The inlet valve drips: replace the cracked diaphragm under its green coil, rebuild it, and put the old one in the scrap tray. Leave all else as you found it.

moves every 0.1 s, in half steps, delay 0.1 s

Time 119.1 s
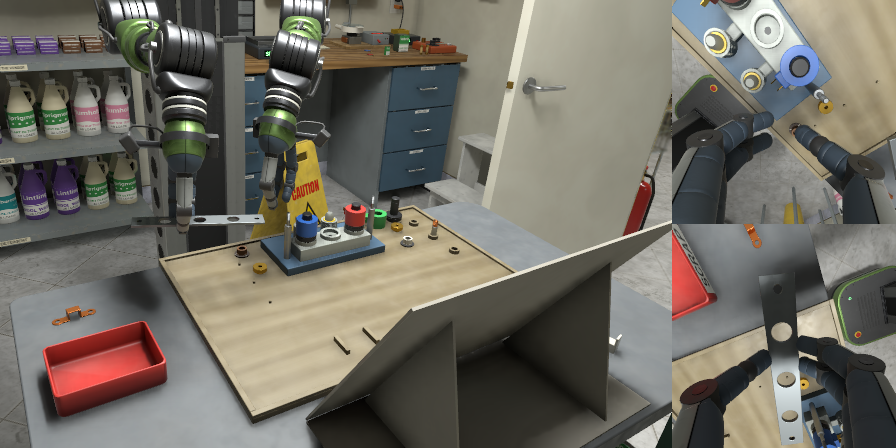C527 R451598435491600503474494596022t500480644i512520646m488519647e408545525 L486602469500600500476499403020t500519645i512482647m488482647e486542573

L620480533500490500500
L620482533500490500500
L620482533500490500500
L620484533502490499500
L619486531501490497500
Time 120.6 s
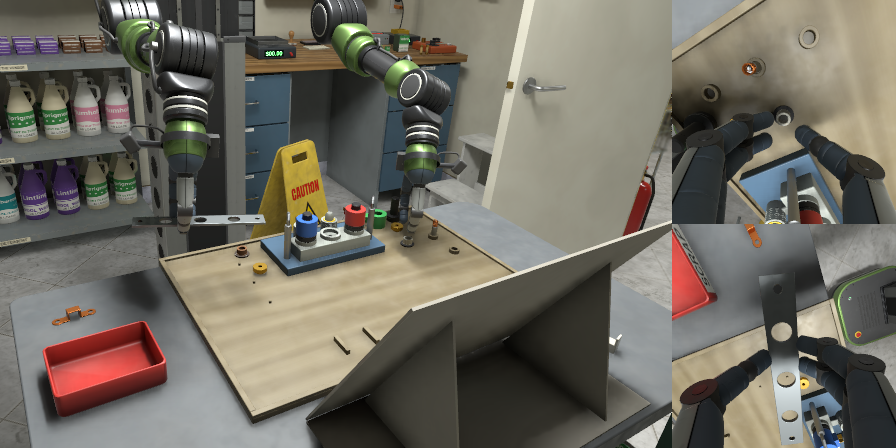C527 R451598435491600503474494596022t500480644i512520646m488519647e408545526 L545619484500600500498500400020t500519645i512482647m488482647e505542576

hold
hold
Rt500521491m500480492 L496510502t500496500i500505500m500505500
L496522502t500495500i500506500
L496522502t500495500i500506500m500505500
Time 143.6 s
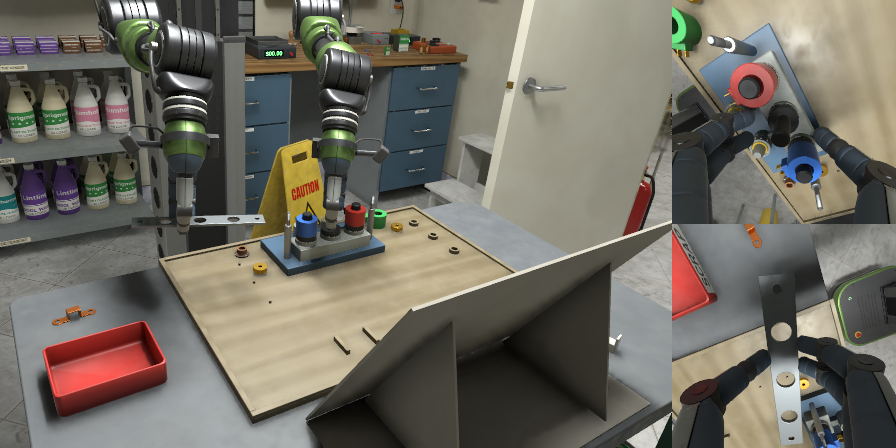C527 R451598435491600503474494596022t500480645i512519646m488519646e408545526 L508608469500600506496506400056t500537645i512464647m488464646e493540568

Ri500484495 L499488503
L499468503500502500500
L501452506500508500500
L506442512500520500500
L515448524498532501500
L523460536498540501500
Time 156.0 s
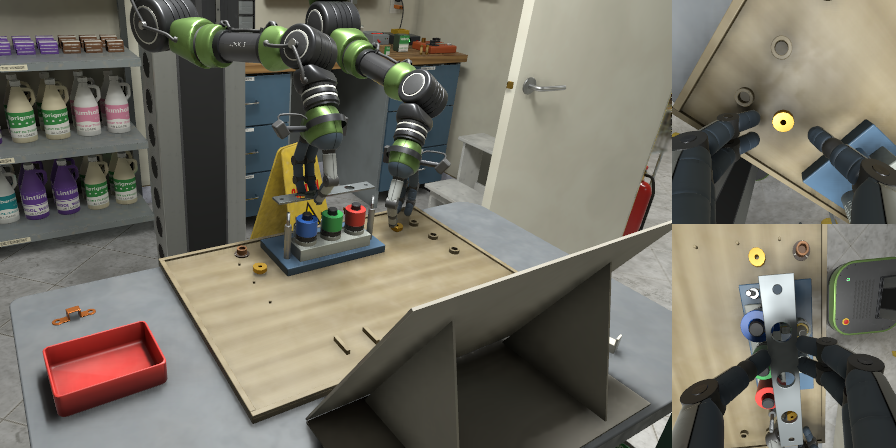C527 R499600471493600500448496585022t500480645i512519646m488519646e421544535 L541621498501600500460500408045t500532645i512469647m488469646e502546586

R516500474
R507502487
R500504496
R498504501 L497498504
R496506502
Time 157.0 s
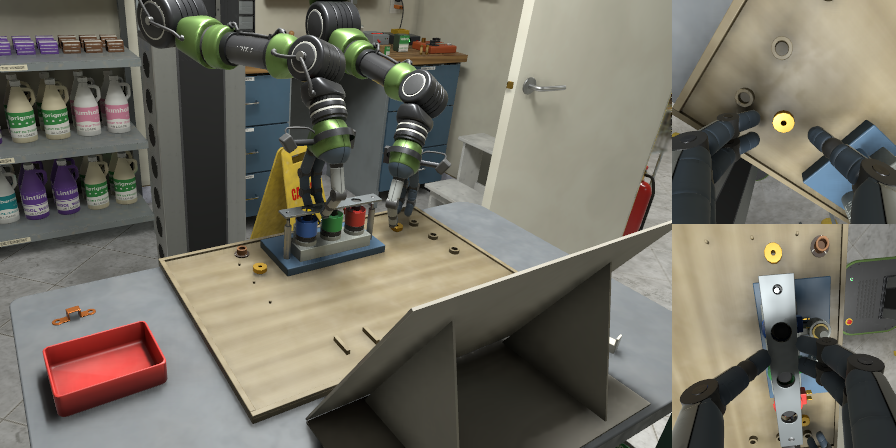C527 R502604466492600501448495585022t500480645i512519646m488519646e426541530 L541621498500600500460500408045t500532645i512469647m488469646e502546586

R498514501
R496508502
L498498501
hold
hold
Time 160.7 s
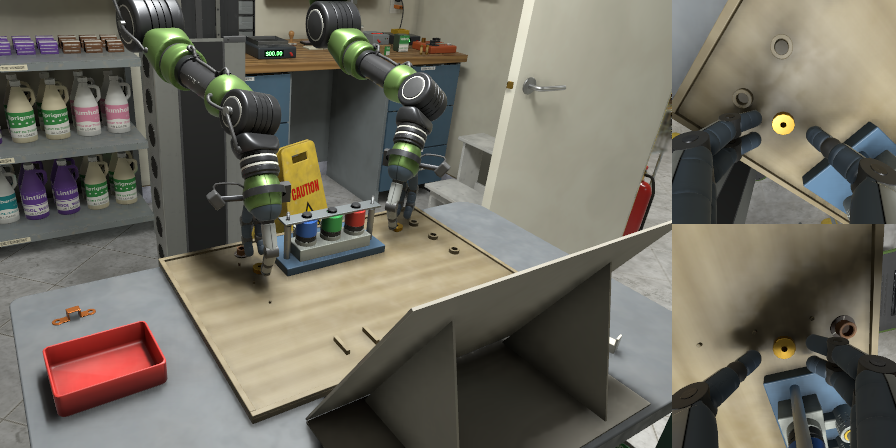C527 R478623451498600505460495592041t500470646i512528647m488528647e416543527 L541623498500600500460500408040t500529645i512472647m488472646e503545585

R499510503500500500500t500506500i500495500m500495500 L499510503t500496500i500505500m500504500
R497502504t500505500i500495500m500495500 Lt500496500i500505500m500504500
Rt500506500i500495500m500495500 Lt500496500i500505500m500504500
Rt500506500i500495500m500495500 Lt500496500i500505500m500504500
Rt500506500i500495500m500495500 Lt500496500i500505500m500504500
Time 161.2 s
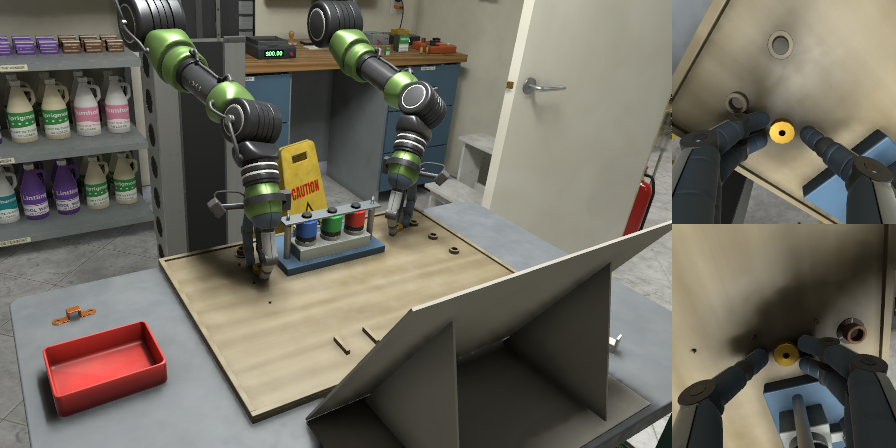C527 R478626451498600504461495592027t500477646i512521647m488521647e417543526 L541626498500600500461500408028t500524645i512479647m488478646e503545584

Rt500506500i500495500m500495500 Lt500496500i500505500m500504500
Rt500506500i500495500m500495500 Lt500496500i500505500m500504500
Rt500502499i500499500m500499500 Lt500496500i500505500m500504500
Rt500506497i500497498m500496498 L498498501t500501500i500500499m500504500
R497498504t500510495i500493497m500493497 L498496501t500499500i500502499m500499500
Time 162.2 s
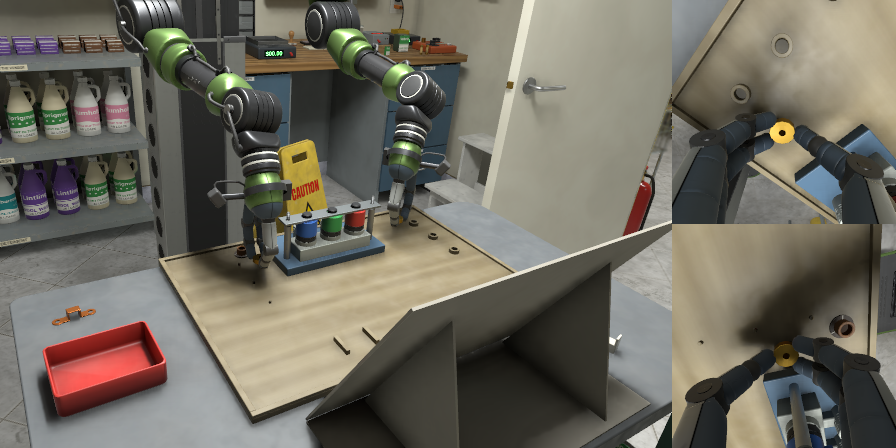C527 R478620451498600504459495591015t500484645i512517646m488515646e415544528 L540620497499600500469500405016t500517645i512484647m488484646e501546586

R521392514500488500500 L451404449500458500500
R536400522500488500500 L448410441500458500500t500491497
R546414528502488499500 L449418441500462500500
R546438528503490501500 L457434450500468500500
R535464525501492502500 L466450464500476500500
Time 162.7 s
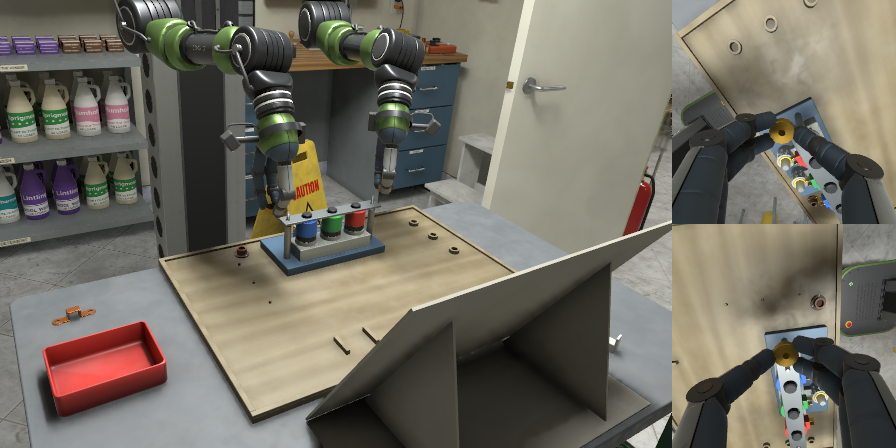C527 R484597455498600504450496587015t500484645i512516646m488515646e416544530 L530600485500600500499500400015t500517645i512484647m488484646e497546583

R522482516 L478470480
R509492509500498500500
R502496504
hold
hold
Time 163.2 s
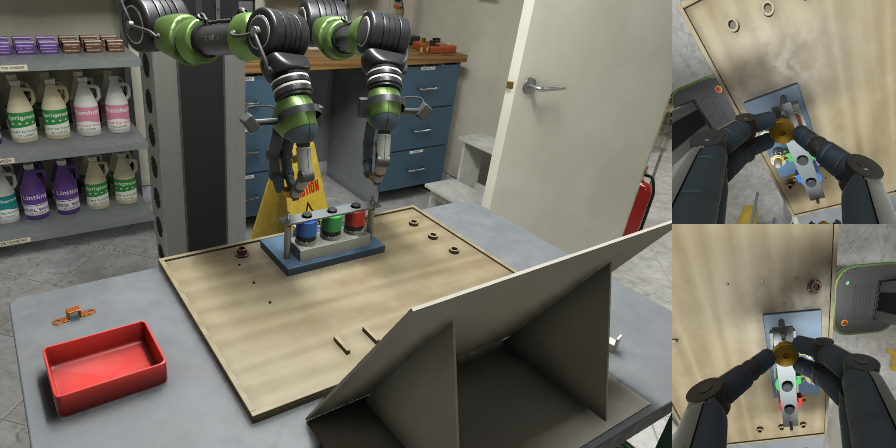C527 R489593458497600504447495585015t500484645i512516646m488515646e418543530 L526593480500600500510500400015t500517645i512484647m488484646e496545580

hold
hold
hold
L500500504
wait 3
R498504501 L498504501
R498512501 L497512499
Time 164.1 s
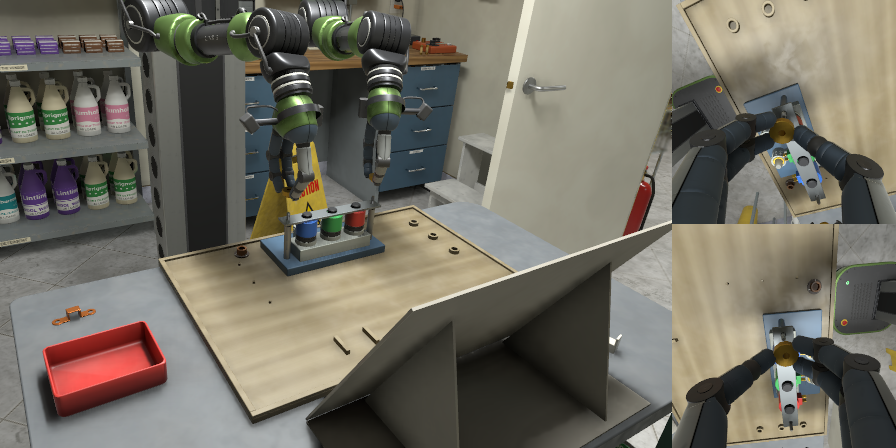C527 R489593458497600504447495585015t500484645i512516646m488515646e418543529 L526593480500600500510500400015t500517645i512484647m488484646e496545580

R499526503 L497524499
R499534503 L498534501
R499536503 L498534501
R499530503 L499530503
R499524503 L499524503
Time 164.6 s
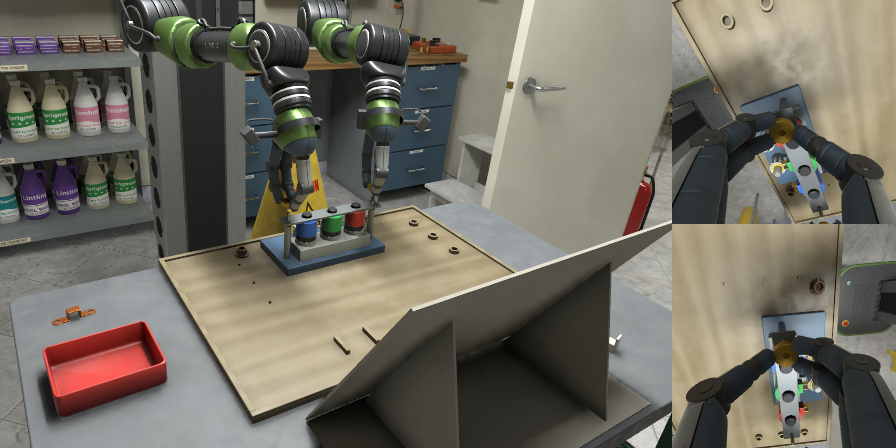C527 R489599458497600504447495585015t500484645i512516646m488515646e418543530 L526599480500600500510500400015t500517645i512484647m488484646e496545580

R499518503 L499520503
R498512501 L499512503
R498506501499506498500 L499504503500506500500
R496500502500538500500 L499500503500542500500
R496498502500576500500t500508497 L499500503500584500500
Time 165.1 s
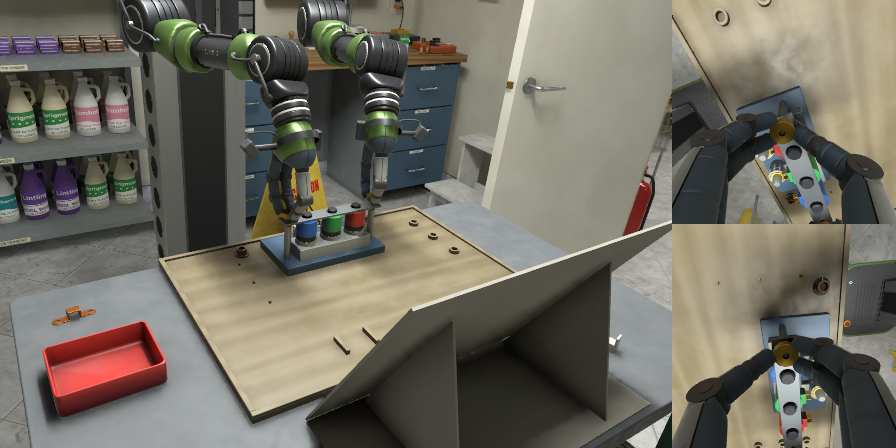C527 R489603458497600504448495585015t500484645i512516646m488515646e418543530 L526603480500600500509500400015t500517645i512485647m488484646e496545580

R496500502500606500500t500507498i500493498m500494498 L499500503500614500500
R496500502500618500500t500509497m500493498 L499500503498628501500
R496498502498622501500i500492497 L499500503498632501500
R495498503498622501500t500511496m500493497 L499500503498634501500
R495498503501622502500 L499498503501634502500
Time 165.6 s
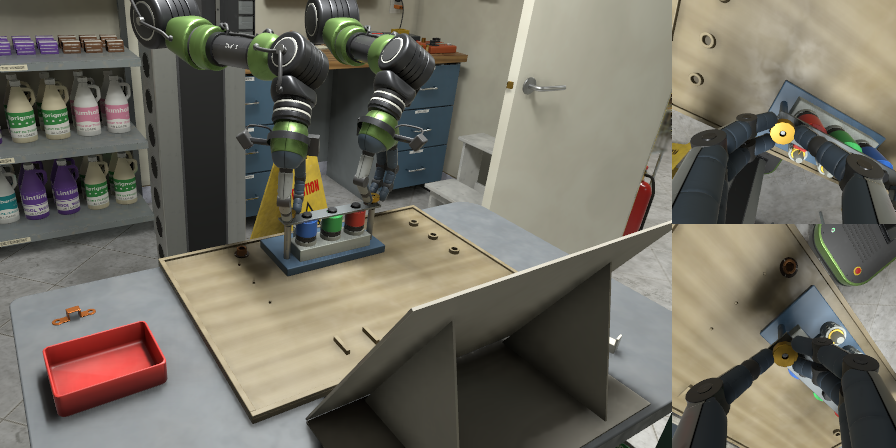C527 R489603458502600506519494598016t500483646i512515646m488515646e424541527 L526603480501600501435501424015t500518645i512485647m488485646e502541573

R496498502501622502500 L500498504501634502500
R497498504501622502500 L502498504501634502500
R497498504501620502500t500509497i500493498m500494498 L502498504501634502500
R498498505501620502500 L501498502503634501500
R498498505503618501500 L499498503503630501500
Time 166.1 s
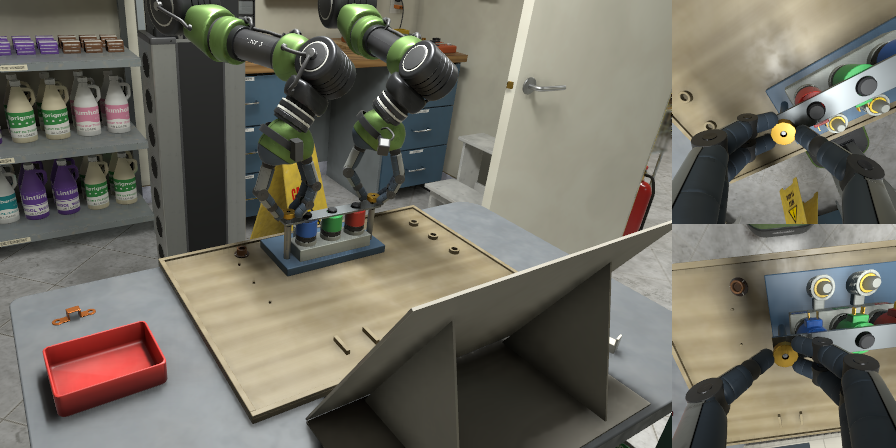C527 R488603458506600502590494543015t500483645i512516646m488515646e435532519 L526603481501600499401501516015t500518645i512486646m488486645e509529556

R498498505503592501500t500508497i500494497 L499498503503602501500m500504499
R497498504501560502500t500509497i500493498 L500498504503566501500
R498498505500530500500t500507498i500494498m500495499 L500498504502532499500
hold
hold
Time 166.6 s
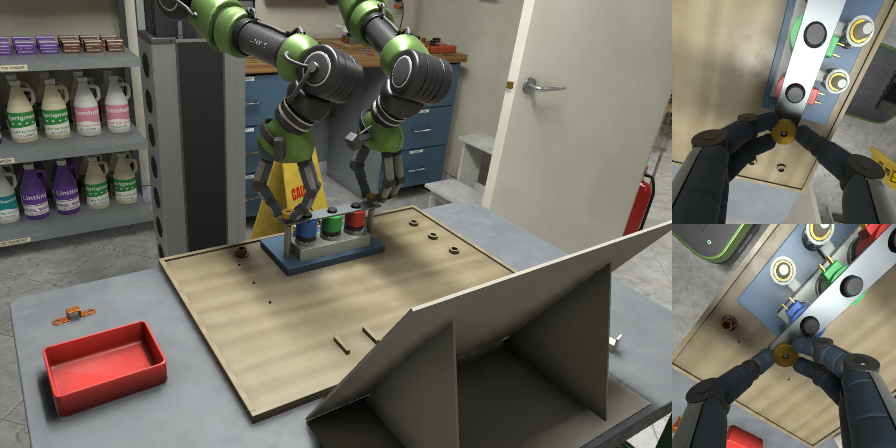C527 R488603458505600499598495481016t500483645i512516646m488515646e440525512 L526603481500600500433500574015t500518645i512486646m488486645e510518545

R499498503t500508497m500493497 L499498503500502500500
Rt500509497i500492497m500492497
Rt500510497i500491497m500491497
hold
Rt500508498i500493498m500493498 Lt500491497i500506498m500504499
R499496503t500503499i500497499m500498499 L499494503t500497499i500502499m500501500
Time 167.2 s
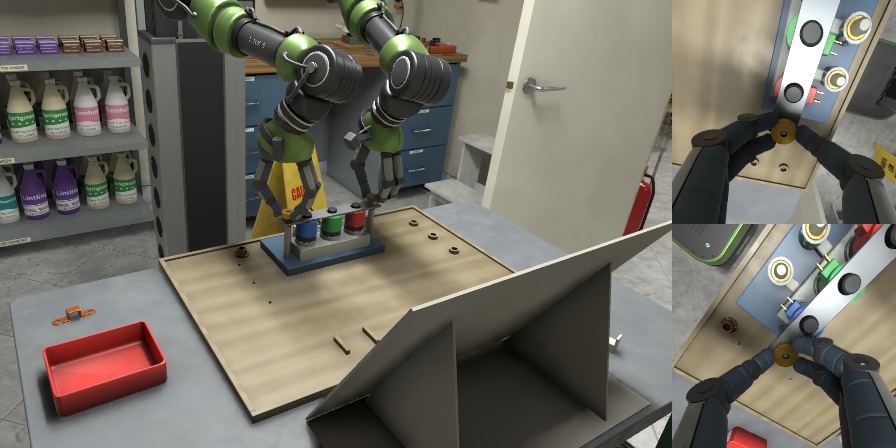C527 R488603458505600499598494480015t500483646i512516646m488515646e440525512 L526603481500600500435500576015t500518645i512486646m488486645e510517544

R499494503500496500500t500499500i500501500m500501500 L497490504500494500500t500501500i500499500m500499500
R501494502498462501500t500498500i500502500m500502500 L497492504500458500500t500502500i500498500m500498500
R501496502497422499500t500497500i500503500m500503500 L497492504497416499500t500503500i500497500m500497500
R499496503499390498500t500496500i500504500m500504500 L497496504497384499500t500503500i500496500m500496500
R499496503500380500500t500496499i500504500m500505500 L498496505498370501500
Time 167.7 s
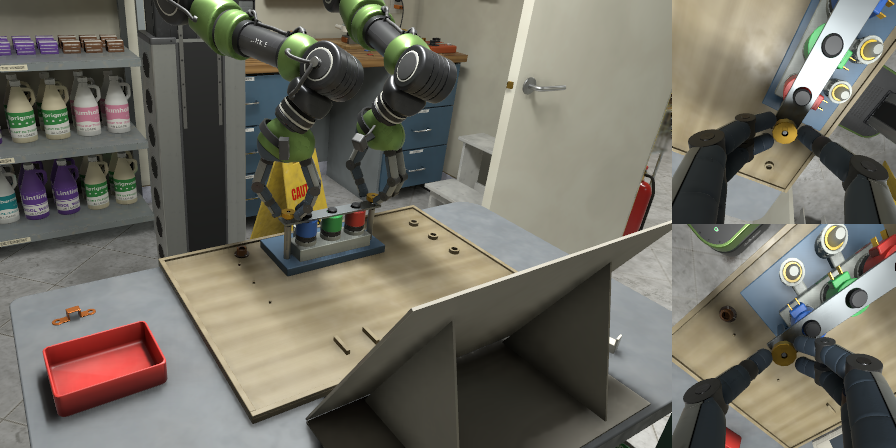C527 R489603458506600500600494500021t500480646i512518646m488518647e439527514 L526603480501600500420500560021t500522645i512484646m488483646e510521548

R498496501498378501500t500496499 L497498504499366503500t500501500i500495500
R497498499498378501500t500498500 L496498502499366503500m500498500
R497500499497378499500i500501500 L498500501498368501500m500498500
R497500499497378499500t500501500 L498498501498368501500
R498500501497376499500t500501500 L498498501498366501500m500498501
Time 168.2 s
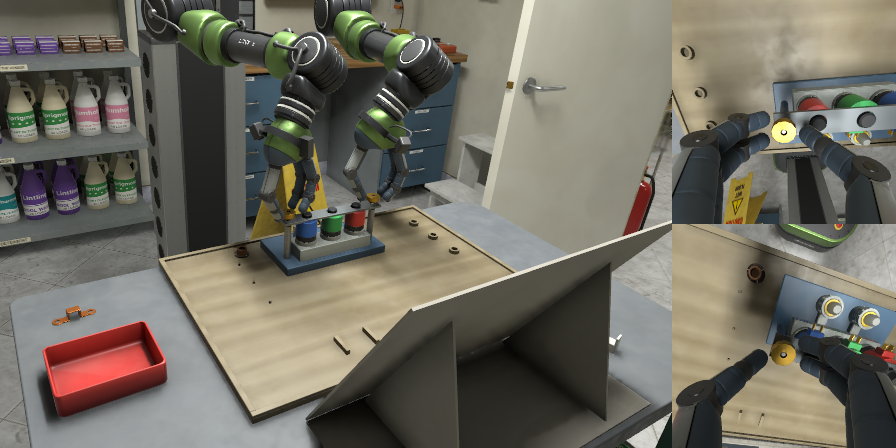C527 R489602458503600505552494585030t500476646i512522647m488522647e430537524 L526602480501600501411501455028t500523645i512478647m488479646e506536565

R499498503497376499500 L498498501497366499500
R501498502497378499500 L498500501497366499500
R500500500497382499500 L500500500497372499500
R499502498499408498500 L499502498496400497500
R500502500499440498500 L499502498496436497500
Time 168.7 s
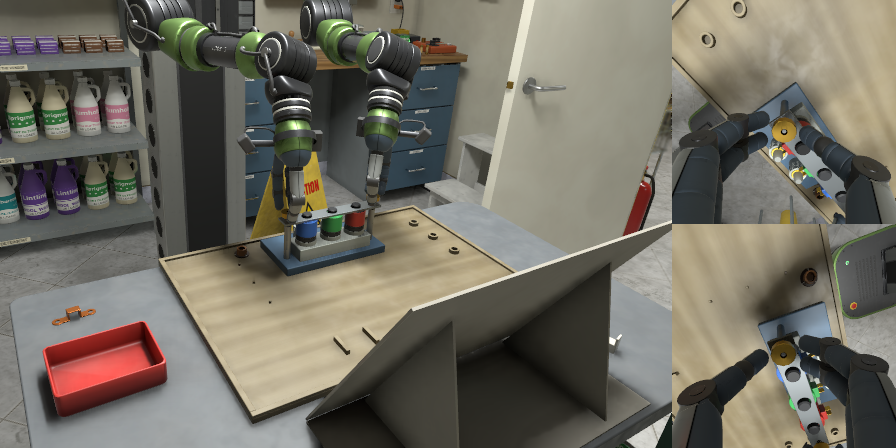C527 R489602458498600505463494593029t500476646i512522647m488523647e420543529 L526602480499600501491501400029t500523645i512478647m488477647e498544578

R500502500499470498500 L500504500499468498500
hold
hold
L499498503
hold
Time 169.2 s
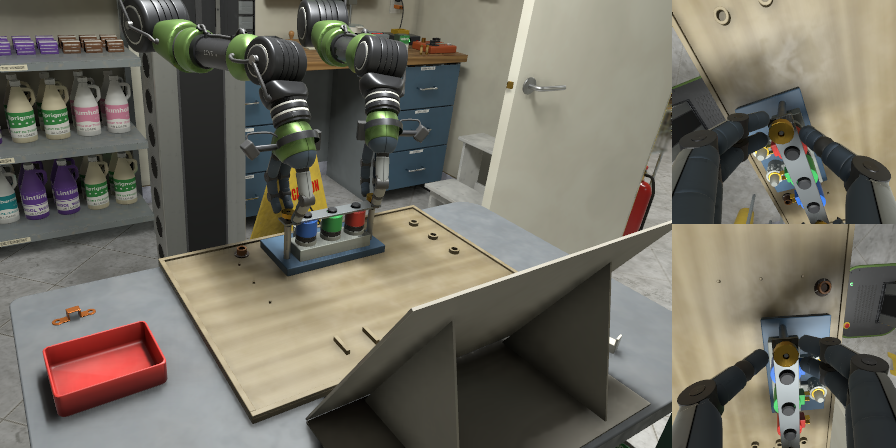C527 R489603458497600504445495584029t500476646i512522647m488523647e418544530 L526603480500600500512500401029t500523645i512478647m488477647e496545580

hold
hold
R496498502500504500500t500505500i500495500m500495500 L499498503499504498500t500495500i500505500m500506500
R496498502500506500500 L499498503499506498500
R496498502500506500500t500505500i500495500m500495500 L497498504500506500500t500495500i500505500m500506500
Rt500505500i500495500m500495500 Lt500495500i500505500m500506500
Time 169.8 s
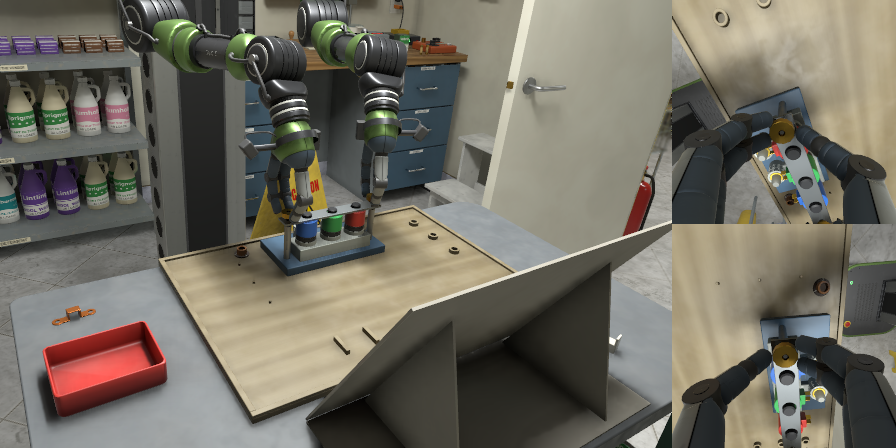C527 R489603458497600504447495585021t500480646i512519647m488519647e418544530 L526603480500600500509500400021t500519645i512482647m488482647e496545580

Rt500501500i500495500m500495500 Lt500498500i500505500m500506500
R499500503500506500500i500495500m500495500 L498500501500508500500t500500499i500502500m500501499
R499500503500538500500t500505498i500497499m500497499 L498500501500542500500t500493497i500505498m500506497
R498500501500576500500t500513495i500493497m500493497 L498500501502584499500t500485494i500509496m500511495
R498500501500604500500t500520492i500489495m500488495 L498500501500614500500t500480492i500513494m500514494
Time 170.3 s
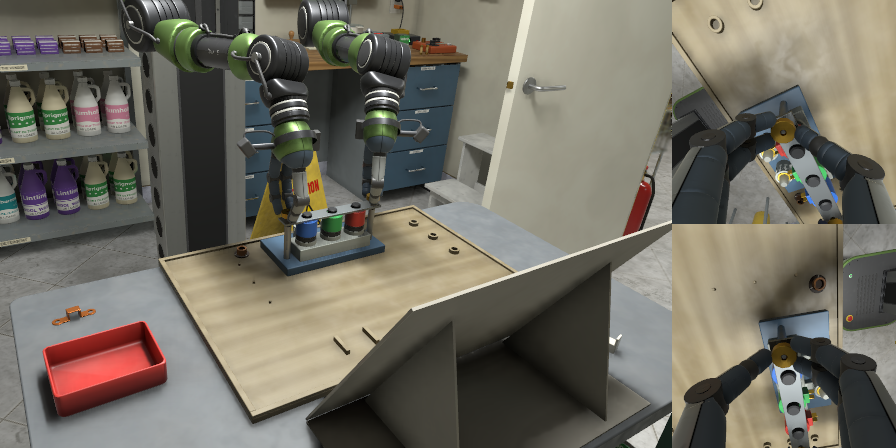C527 R489603458498600505454495589017t500481646i512515647m488515647e418544530 L526603480500600500501500400017t500519645i512484647m488485647e497545580

R498500501500616500500t500520491i500488495m500487494 L498498501500626500500m500513495
R497498504500620500500t500519492 L497498504498630501500t500482493i500513495
R497498504498620501500 L497498504499632503500t500483493
R497498504499620503500 L499498503501632502500
R497498504501620502500 L499498503501632502500
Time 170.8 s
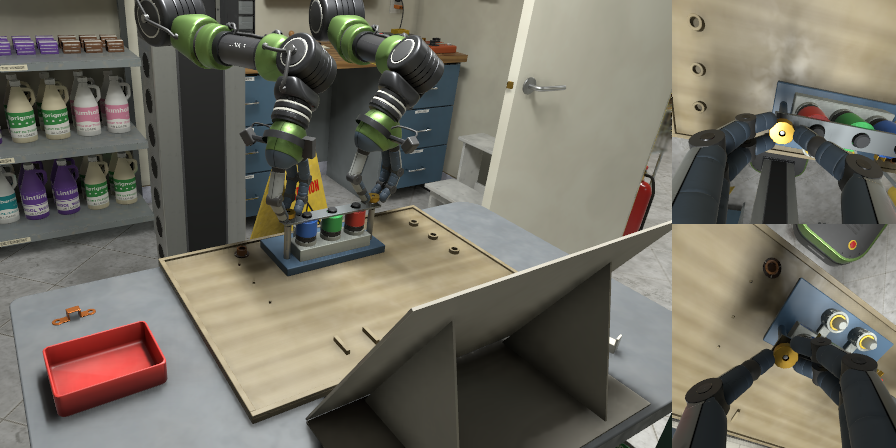C527 R488603458504600505545494589014t500483645i512515646m488515646e426540526 L525603480501600500414501448014t500516645i512485646m488485646e504539570

R497498504501620502500 L499498503501632502500
R497498504501620502500 L499496503503632501500
R497498504501620502500 L500496504503632501500
R497496504503618501500 L500496504502628499500
R497496504503592501500 L500496504502600499500
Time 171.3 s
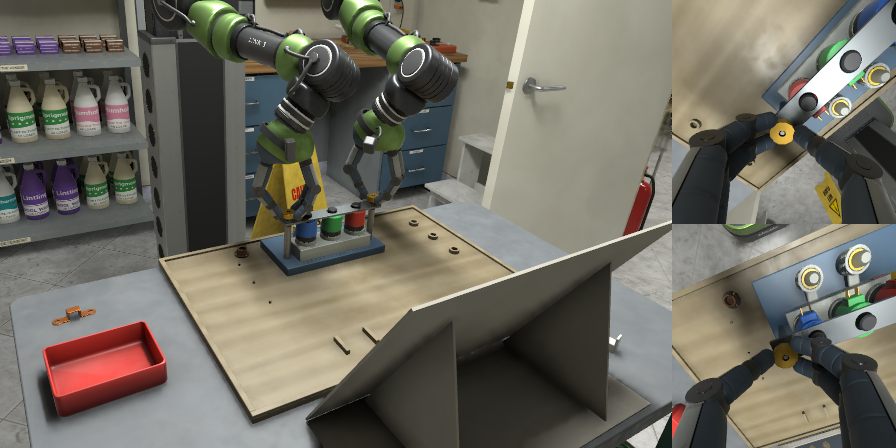C527 R488603458506600500598494518014t500483645i512515646m488515646e436530517 L525603481500600499411501545014t500517645i512485646m488485646e510526553

R497496504503562501500 L499496503502566499500
R499498503502532499500 L499496503502534499500
hold
hold
R498496501500500500500 L499498503501500497500
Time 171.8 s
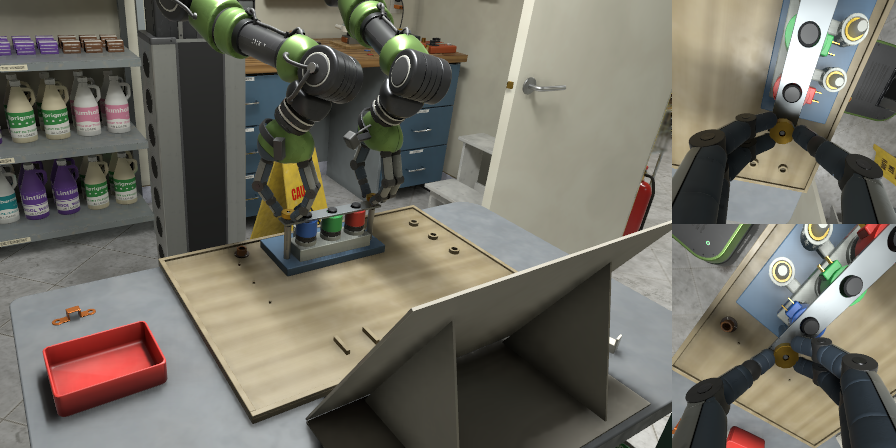C527 R488603458505600499598494481014t500484645i512515646m488516646e439526512 L526603481500600499435500576014t500517645i512485646m488485646e509519545

Rt500517493i500486495m500486495
hold
Rt500514495i500489496m500489496 L499496503t500486494i500511496m500511496
R498496501t500505498i500496498m500496498 L499494503t500495498i500504499m500504499
R498494501500496500500t500499500i500501500m500501500 L499492503500494500500t500501500i500499500m500499500
R498492501500462500500t500498500i500502500m500502500 L499492503500458500500t500502500i500498500m500498500
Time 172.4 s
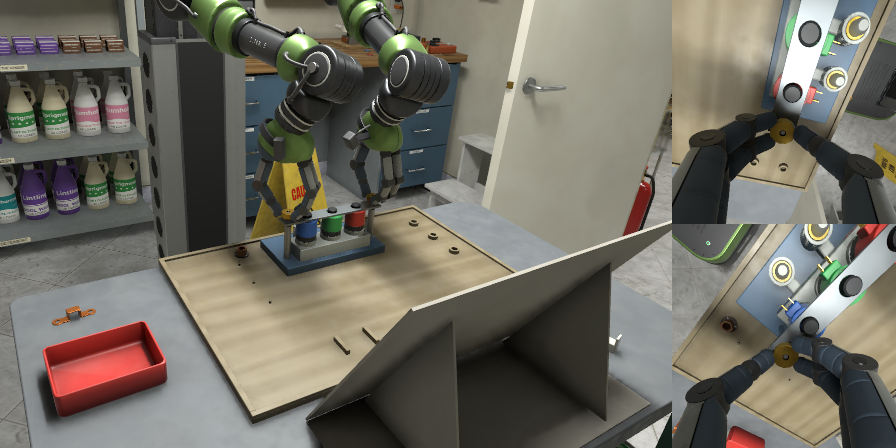C527 R488603458505600499598495481016t500483645i512516647m488516646e440525512 L526603481500600500435500576016t500518645i512484646m488485646e509518545

R498494501500422500500t500497500i500503500m500503500 L496494502500416500500t500502500i500497500m500497500
R498496501500392500500t500497500i500504500m500504500 L497496504499384498500t500503500i500496500m500496500
R497498504500382500500t500496500i500505500m500505500 L497498504498370501500i500496500
R497498504498380501500t500497500 L497498504498368501500
R498498501498378501500i500502500 L499498503498366501500t500501500i500498500m500497500
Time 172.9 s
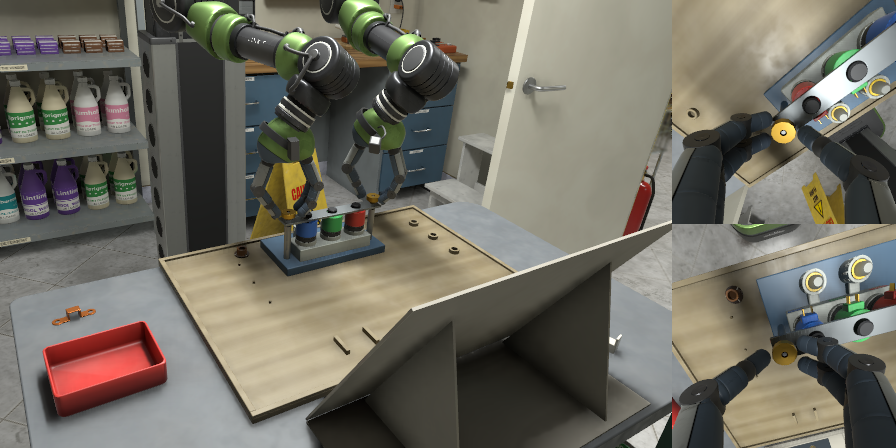C527 R489602458505600503589494545026t500478645i512521647m488521646e436531518 L526602480501600500401501514025t500522645i512480646m488480647e509527554

R498500501497378499500 L496498502498366501500t500501500i500498500
R498500501497378499500 L498500501498366501500
R498500501497378499500 L498500501497366499500
R498498501499378498500 L498500501497368499500
R499500503499378498500 L499500503497368499500
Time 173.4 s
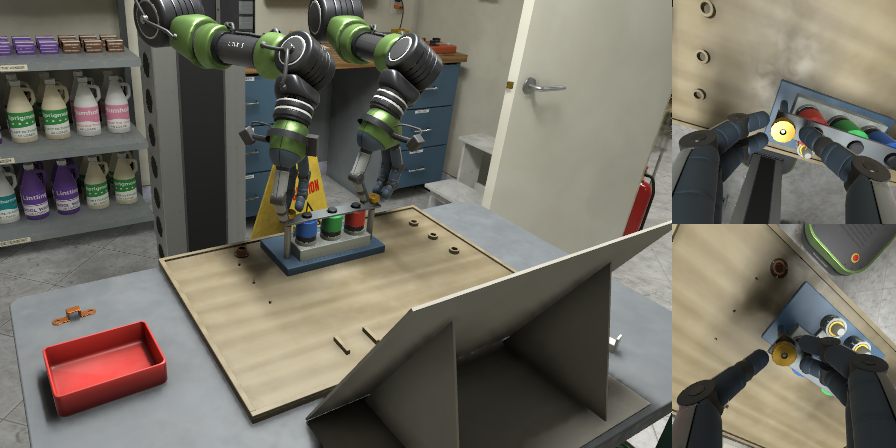C527 R489602458501600506516494599029t500477645i512522647m488522647e425540527 L526602480500600501437501423028t500523645i512478646m488478647e503540571

R498500501499382498500 L500500500497372499500
R500502500497408499500 L500500500496398497500
R500502500497440499500 L499502498496434497500
R500502500499470498500 L500504500498468496500
hold
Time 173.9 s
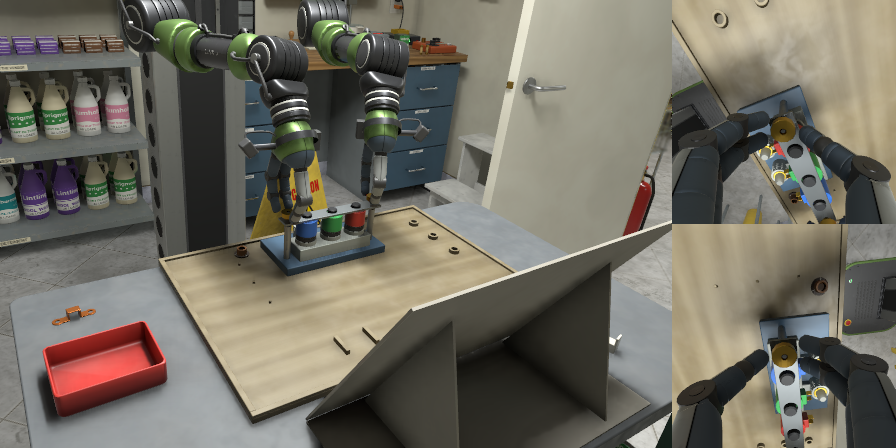C527 R489603458497600504450495586029t500477645i512522647m488522647e418544530 L526603480499600500506500400028t500523645i512478646m488478647e497545580

hold
hold
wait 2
R499498503500504500500t500503500i500496500m500497500 L499498503500504500500t500497500i500503500m500504500
R499498503500508500500t500505500i500495500m500495500 L499498503500506500500t500495500i500505500m500505500
Ri500495500 L499498503498506501500m500505500
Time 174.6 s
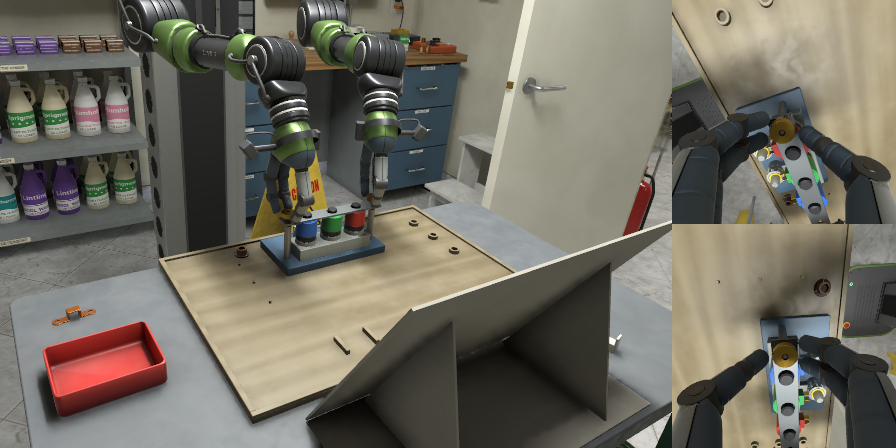C527 R489603458498600504446495584028t500477645i512522647m488522646e418544530 L526603480501600500511500401027t500523645i512478646m488478647e496545580

Rt500505500i500494500m500495500 Lt500495500i500505500m500505500
Rt500499500i500494500m500495500 Lt500495500i500505500m500505500
R497498504500506500500t500499500i500499500m500495500 L499498503500508500500t500501500i500502500m500501500
R497498504500538500500t500504499i500497499m500498499 L499498503502542499500t500494497i500504498m500505498
R498500501500576500500t500512496i500493497m500495498 L499498503502584499500t500487494i500509496m500510496
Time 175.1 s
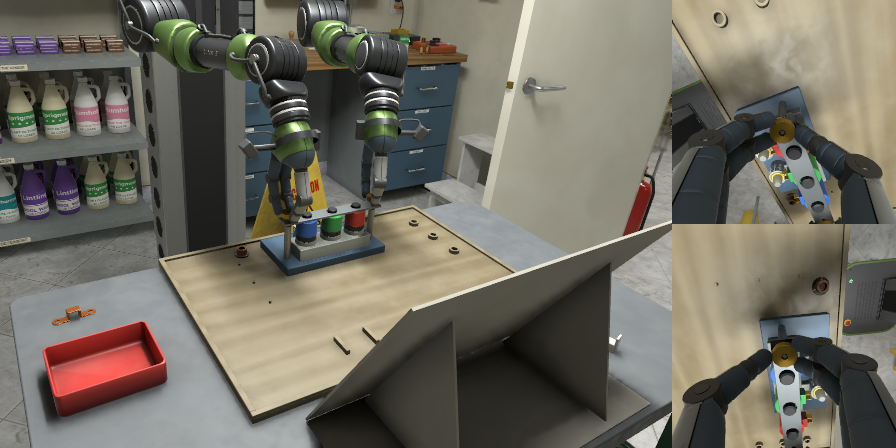C527 R489603458498600505448495585019t500480646i512516647m488516647e418544530 L526603480500600499508499400018t500518646i512483647m488483647e496545580

R498500501500604500500t500516494i500489496m500493497 L498498501500614500500t500481492i500512495m500513495
R496500502501616502500t500515494m500492497 L499498503501628502500
R497498504499620503500t500515494i500488495m500490496 L497498504499632503500
R497498504498620501500t500513495i500490496m500491496 L497496504499632503500i500511496m500512495
R497498504498620501500t500515494i500489495m500490496 L499496503499632503500
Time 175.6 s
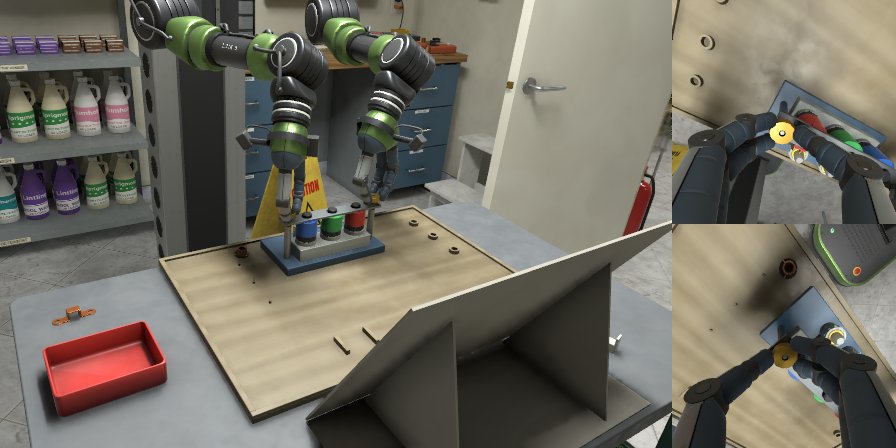C527 R489603458501600506510494599015t500483645i512514646m488515646e424541527 L526603480501600501442501419015t500517645i512485646m488485646e502541573

R497498504498620501500t500517493i500488495m500489495 L499496503501632502500
R497498504501620502500i500487495m500488496 L499496503501632502500
R497496504501620502500 L499496503500632500500
R497496504501620502500t500515494i500489496m500490496 L500496504501632502500
R497498504501616502500t500512496i500492497m500492497 L500496504503630501500
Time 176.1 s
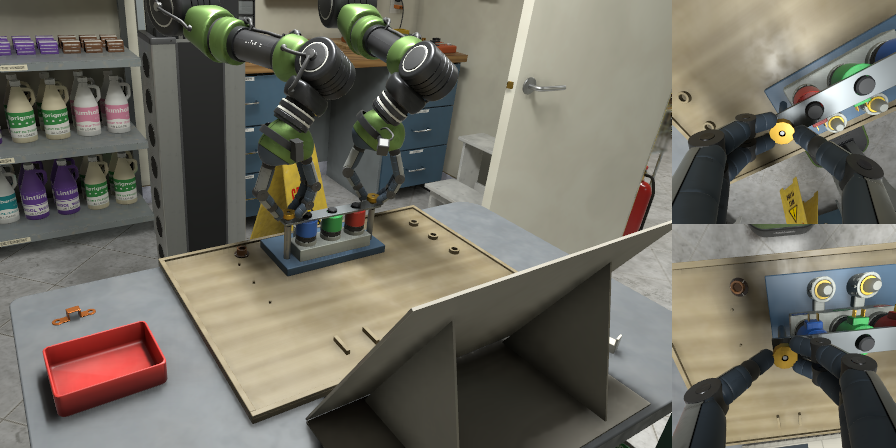C527 R488603458505600502590494544014t500483645i512514646m488515646e435532519 L525603481501600499401501516015t500517645i512485646m488485646e509529556

R497498504501592502500 L499496503503602501500
R497496504501562502500 L499496503502566499500
R497496504500530500500i500491497 L499496503502532499500
hold
hold
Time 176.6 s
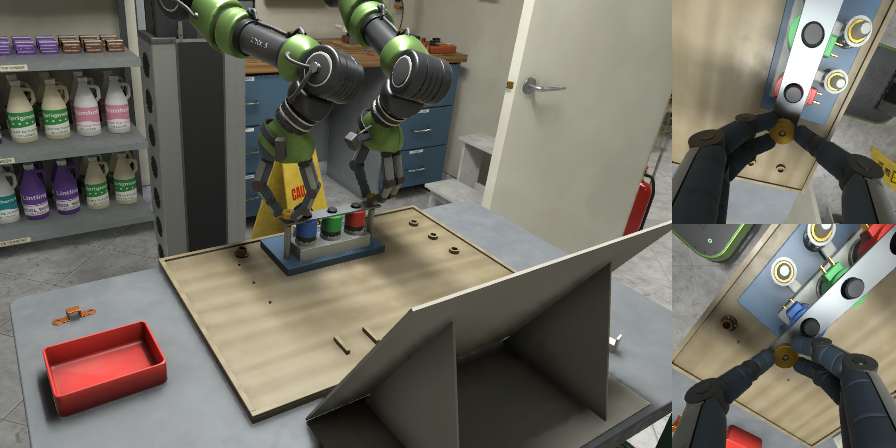C527 R488603458505600499598495482015t500483645i512515646m488516646e440525512 L526603481500600500433500575015t500517645i512485646m488486646e509519545

R498498501i500489496m500490496
Rt500514495i500488496m500488496
Rt500513495m500489496
Rt500509497i500492497m500493498 Lt500486495i500509497m500509497
R498496501t500503499i500497499m500497499 L499494503t500495498i500503499m500504499
R498492501500496500500t500499500i500501500m500501500 L499492503499496498500t500501500i500499500m500499500
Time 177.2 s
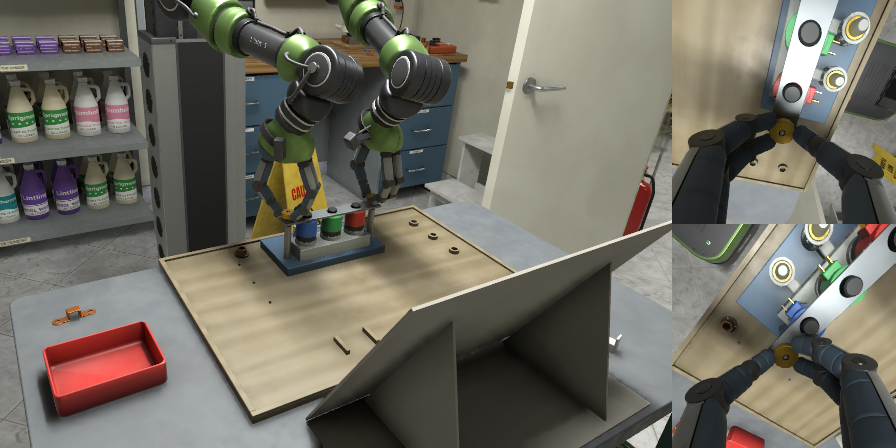C527 R488603458505600499598495482015t500483645i512515647m488516646e440525512 L526603481500600500435500576015t500517645i512485646m488486646e510518544

R498492501500464500500t500498500i500502500m500502500 L498492501499460498500t500502500i500498500m500498500
R498494501500424500500t500497500i500503500m500503500 L496494502500416500500t500502500i500497500m500497500
R499496503500394500500t500497500i500504500m500504500 L497494504498382501500t500502500i500496500m500496500
R497498504500382500500t500497500m500504500 L498498505498370501500
R496498502498378501500t500498500i500503500 L497498504498368501500
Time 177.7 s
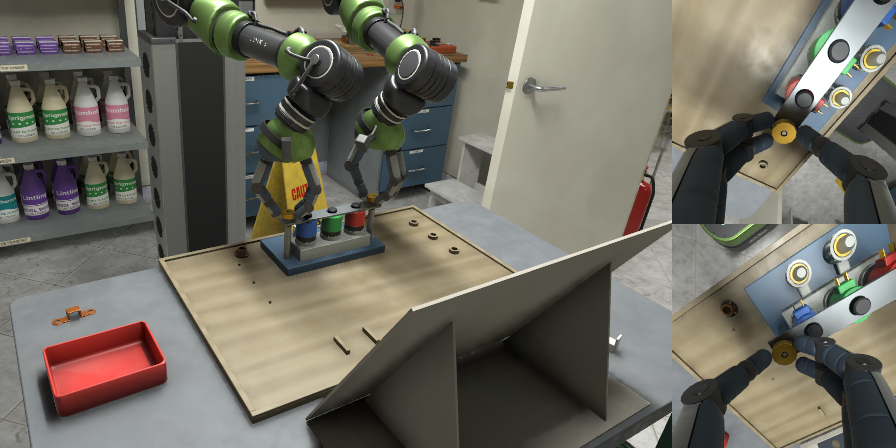C527 R489602458506600501598494518022t500479645i512519647m488519646e437529516 L526603480501600500410501543022t500521645i512482646m488482646e510524551

R498498501498378501500i500502500m500502500 L497498504499368503500t500501500i500498500m500498500
R498498501498378501500t500499500 L496498502499366503500t500501500m500498500
R498500501499378498500m500501500 L498500501498366501500t500501500m500498500
R498500501499378498500 L498500501498366501500t500501500i500499500
R498500501499378498500 L498500501497368499500m500499500
